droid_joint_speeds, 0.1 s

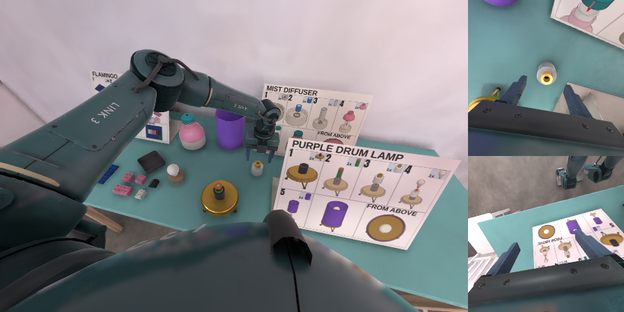R joints 43 94 -13 129 -68 111 -139, 274 -371 355, 0 0 -100, 0 100 0, 110. L joints 95 4 -125 66 -69 62 62, 526 25 92, -1 1 -100, 12 -99 -1, 74. Torso joints 427. Base. Head 14 49. Camera 106 19 572, 64 16 -75, 25 -97 0

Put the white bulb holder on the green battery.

[0.00, 0.02, -0.03, -0.02, -0.01, -0.03, -0.03, 0.00, -0.01, -0.02, 0.00, -0.03, 0.00, 0.01, -0.01, 0.33, 0.000, 0.000, 0.000, 0.00, 0.00, 0.00]
